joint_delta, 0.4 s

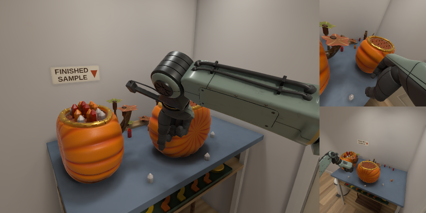R joints -9 5 94 -36 -83 86, 587 -36 143, 20 5 -98, 29 -96 1, 19, tips 20 28 149, 20 79 150, 8 53 90, -14 48 80. Torso joints 836. Base. Camera 272 337 414, 64 -70 -31, -73 -68 2

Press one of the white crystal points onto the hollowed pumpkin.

R465541338486578603495t500502500i500500500m499500500r501500500 B500500500
